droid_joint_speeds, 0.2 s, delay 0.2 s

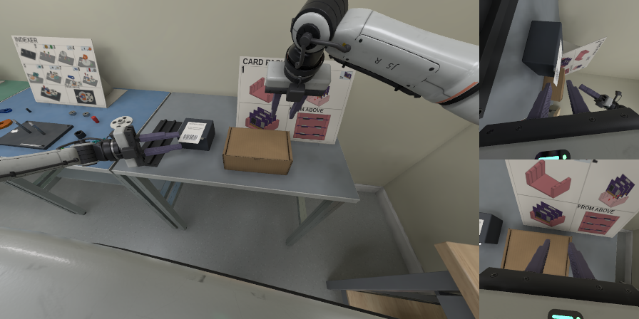R joints 94 16 -80 85 -110 90 64, 580 -29 196, 42 3 -91, 8 -100 0, 44. L joints 47 79 -81 85 12 53 -23, 496 314 89, 53 -83 -14, 27 2 96, 36. Torso joints 383. Base. Camera 145 15 486, 62 13 -78, 20 -98 0

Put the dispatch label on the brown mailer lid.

[0.00, 0.00, 0.00, 0.01, 0.00, 0.00, 0.01, 0.66, 0.01, -0.05, 0.01, 0.01, -0.01, -0.06, 0.01, 0.72, 0.000, 0.000, 0.000, 0.00]
